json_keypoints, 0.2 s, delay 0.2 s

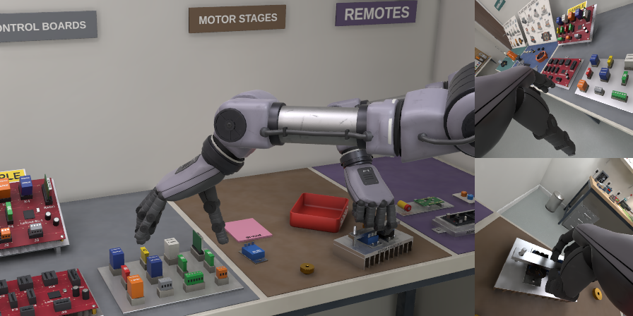R 321 -367 908, 0 0 -100, -53 85 0, 4, tips 15 31 107, 22 57 109, 5 43 70, -11 40 62, -27 38 56. L 622 -17 1036, 0 0 -100, -100 0 0, 96, tips 15 12 123, 26 -105 124, 5 -106 125, -16 -106 122, -40 -102 103. Base. Camera 386 926 1483, 16 -94 -32, -99 -17 2
{"right": {"points": [320.6, -367.2, 1027.8, 327.2, -377.5, 907.9, 314.7, -357.3, 907.8], "thumb": [15.1, 31.4, 107.5], "index": [21.8, 56.9, 109.2], "middle": [5.0, 43.5, 69.7], "ring": [-11.4, 40.4, 61.7], "little": [-27.1, 37.7, 55.8]}, "left": {"points": [622.5, -17.0, 1155.6, 564.5, -17.0, 1035.6, 680.5, -17.0, 1035.5], "thumb": [15.0, 12.0, 123.1], "index": [25.9, -105.4, 124.4], "middle": [5.0, -106.2, 125.3], "ring": [-16.1, -106.3, 121.7], "little": [-39.7, -102.0, 103.2]}, "base": [0.0, 0.0, 0.000]}

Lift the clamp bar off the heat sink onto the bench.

{"right": {"points": [322.0, -366.6, 1057.6, 327.5, -375.3, 937.6, 317.1, -358.2, 937.5], "thumb": [16.3, 41.1, 104.3], "index": [20.8, 46.8, 104.0], "middle": [5.0, 43.5, 64.8], "ring": [-11.5, 41.4, 57.1], "little": [-27.1, 38.7, 52.6]}, "base": [0.1, 0.2, 0.000]}
